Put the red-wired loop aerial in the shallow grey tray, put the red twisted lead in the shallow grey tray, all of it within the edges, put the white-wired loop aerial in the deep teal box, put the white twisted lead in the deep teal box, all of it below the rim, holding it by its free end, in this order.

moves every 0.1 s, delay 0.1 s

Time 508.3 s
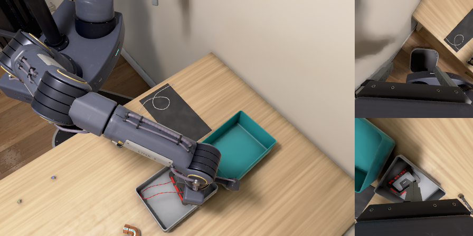C560 R510704307493600500491500400000e444617329 L486655461500600500468500405110e431573512

R506518508
R508513504
R505506501500500500500
R501502501
hold
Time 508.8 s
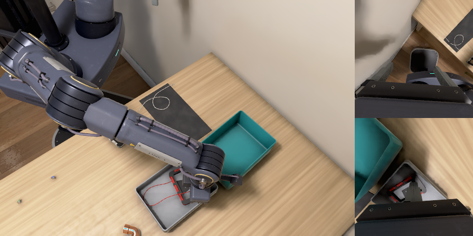C560 R513710309493600500495500400000e447621330 L486655461500600500468500405110e431573512

hold
R499499500502479500500
R499499500503458500500e496507493
R499499500503450500500
R499499500504449500500
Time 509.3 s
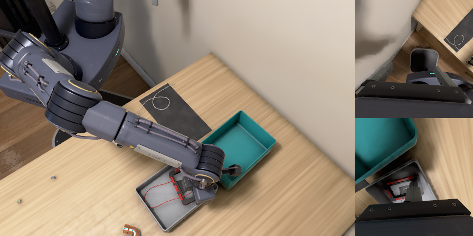C560 R513710309493600500544503410000e446623327 L486655461500600500468500405110e431573512

R499499501504451500500
R499499501503451499500
R499499500503450499500
R500499500504450500500
R500499501504450500500e498509495
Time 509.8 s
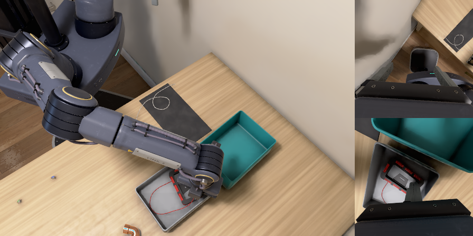C560 R513710309493600500598507483000e445626325 L486655461500600500468500405110e431573512

R499499501503451500500
R498499500503451500500
R499499501503453500540
R500499501502470500540
R500499501501490500540
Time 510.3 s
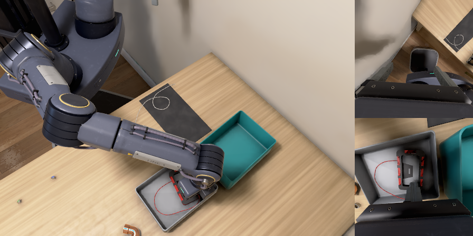C560 R513710309492600500580506560000e443628323 L486655461500600500468500405110e431574512

R499499500500499499540
R499499500500500499540
R499499500500500500540
R500499501500500500540
R499499501500500500532
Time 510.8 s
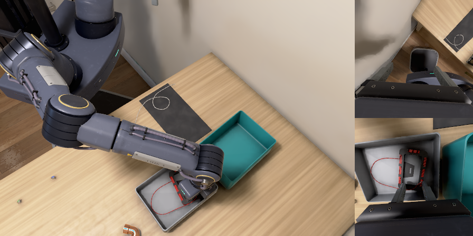C560 R513710309493600500579506561058e443628323 L486655461500600500468500405110e431574512

hold
hold
hold
hold
R500489501
R498479502500501499520
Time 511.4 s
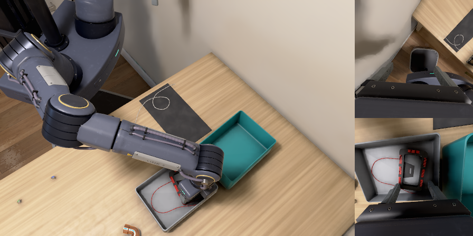C560 R513709309493600500579506561075e443628323 L486655461500600500468500405110e431574512

R489475509500505498500
R478478517499510498500e475472495
R467485526499514499500e469468496
R460495533500515499500e468468499
R456498535500516499500e468468503
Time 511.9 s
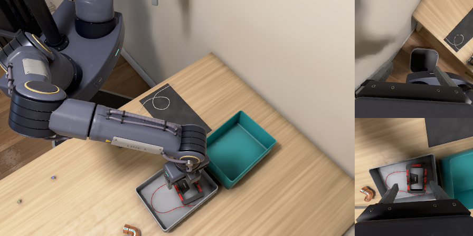C560 R500700319496600500589504545095e429612322 L486655461500600500468500405110e431574512

R455498536500516499500e470468507
R455497536500516500500e473469510
R455497537500516500500e474471513
R456497536500516499500
R456497536500516499500
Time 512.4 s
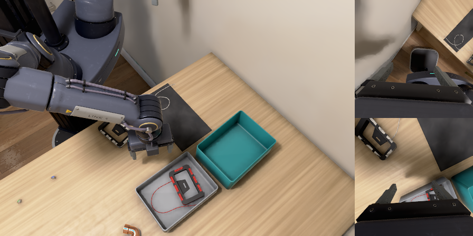C560 R476699338498600500599502516095e414595328 L486655461500600500468500405110e432574512

R456497536500516499500
R457497535500515500500
R458497534500515500500
R461497532500514499500
R471498523501510499500
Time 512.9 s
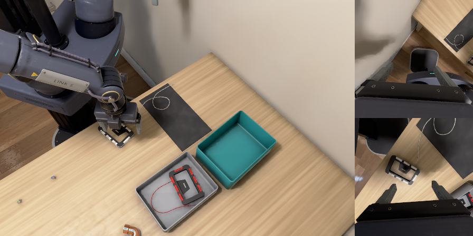C560 R455698355499600499599500490095e404584338 L486655461500600500468500405110e432574512

R481499515501510500500
R490499508500526500500
R497499503500545500500
R500500501501553500500
R500500500500556500500
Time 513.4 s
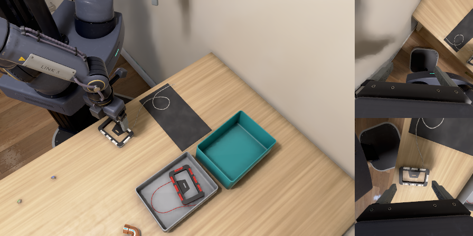C560 R448698361500600500574500432095e400579345 L486655461500600500468500405110e432574512

R499499500500554500500
R499499500500554500500
R499500500500556500500
R500500500500554500500e501499501
R500499501500555500500
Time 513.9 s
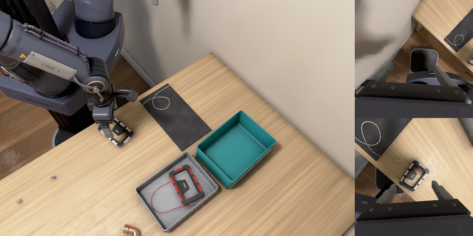C560 R448698361500600500480500402095e401578348 L486655461500600500468500405110e432574512

R499499501500551500500
R499499500500532499500
R499500500
R499500501500502500500
hold
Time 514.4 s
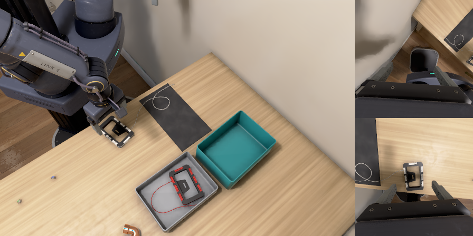C560 R448698361500600500436500424095e401577349 L486655461500600500468500405110e432574512

hold
R499510500
R499521500
R499529500
R499531501
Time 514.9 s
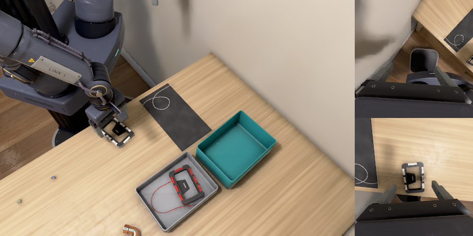C560 R448706361500600500435500424095e410581345 L486655461500600500468500405110e432574512

R499528501
R499521501
R499511500
hold
hold
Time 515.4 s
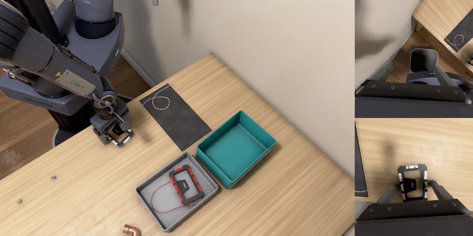C560 R448715361500600500436500423095e421585343 L486655461500600500468500405110e432574512

R500499501500500500460
R500499501500500500460
R499499500500500500460
hold
R499500500
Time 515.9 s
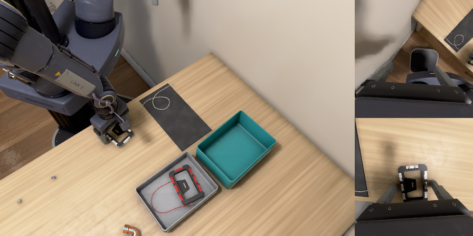C560 R448715361500600500436500424080e420585343 L486655461500600500468500405110e432574512

R499500500500500500460
R499500500500500500490
R499500501500500500490
R499500501500500500490
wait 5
R500490500
R501478499
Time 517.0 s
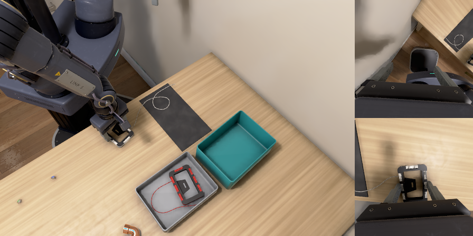C560 R448715361500600500436500424069e419584344 L486655461500600500468500405110e432574512

R505465499500497500500
R509456499500493500500
R513450498500490500500
R516449498500489500500
R520451498500488500500
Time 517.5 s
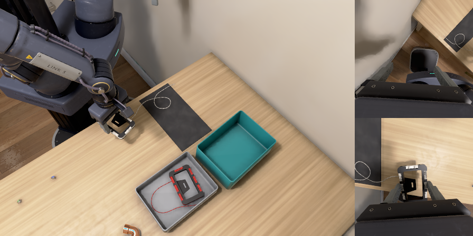C560 R453693360500600500444500417069e399576350 L486655461500600500468500405110e432574512

R526453497500487500500
R534459496500487500500
R541467494500487500500
R547478494500487500500
R551486493500487500500e540515481
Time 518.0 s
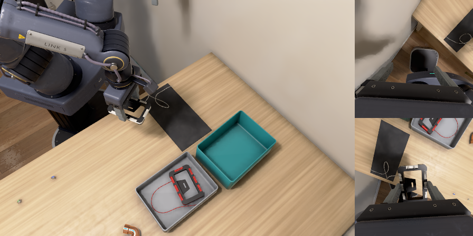C560 R470671358500600500466500406069e403577349 L486655461500600500468500405110e432574512

R553491493500488500500
R554494491500488500500
R553495493500488499500
R552495493499489499500
R553495492499489499500
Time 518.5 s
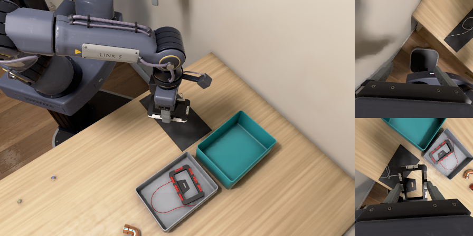C560 R499667354499600501488501401069e427588343 L486655461500600500468500405110e432573512

R554495492500488499500
R553495493500488499500
R551496493499489499500
R548502493499489499500
R543507494499488499500
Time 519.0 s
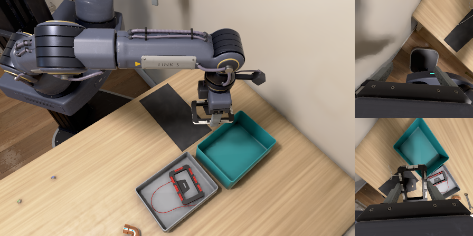C560 R528665349499600500510501401069e453606348 L486655461500600500468500405110e431573512

R536513495499488499500
R528520496499489500500
R523525496500489500500
R518530498500489499500
R512538498499489499500
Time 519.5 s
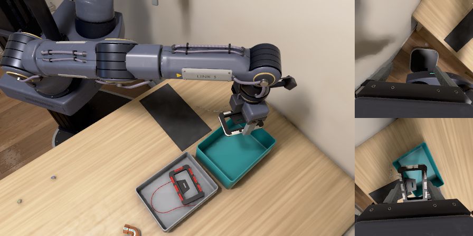C560 R546675347499600501531501405069e470628360 L486655461500600500468500405110e431573512

R507537498499490499500
R503530499500493499500
R500517500500496500500
R498507500
hold
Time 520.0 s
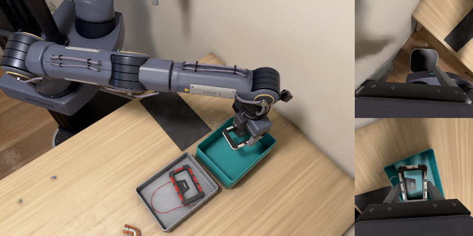C560 R549691347499600500544500410069e472635360 L486655461500600500468500405110e431573512

R498499500
hold
hold
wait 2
R498499500
hold
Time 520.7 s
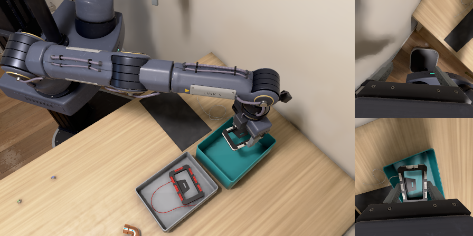C560 R549691347499600500544500410069e472635360 L486655461500600500468500405110e431573512

hold
hold
R497508501
R497519501
R497529500
R498535500
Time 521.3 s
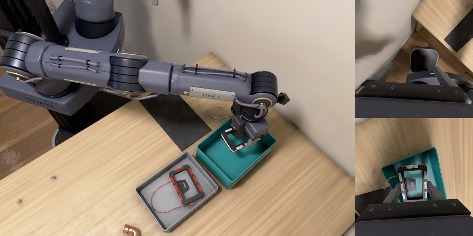C560 R548697347499600500544500410069e471635357 L486655461500600500468500405110e431573512

R498534500
R498529500500500499500
R498522500e498512493
R498516501500500500510e500512497
R498507501
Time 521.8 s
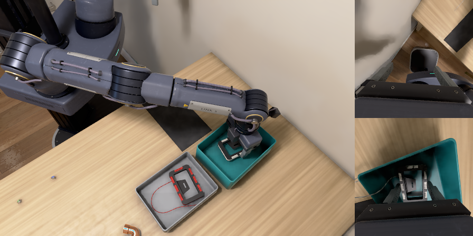C560 R548713347500600500544500410069e471642354 L486655461500600500468500405110e431573512

hold
hold
hold
R499499500
hold
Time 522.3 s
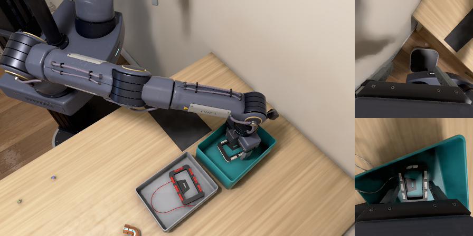C560 R548714347500600500544500410079e471642355 L486655461500600500468500405110e431573512

hold
R499489500
R499477500500500499481
R499463500
R499453501500499500460
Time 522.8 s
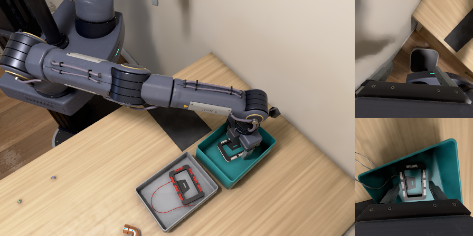C560 R548708347500600500544500410079e470637354 L486655461500600500468500405110e431573512

R498448503501495498460
R497449508503490495460
R498465523503488494460
R500482540502487493473
R501493552502486493500
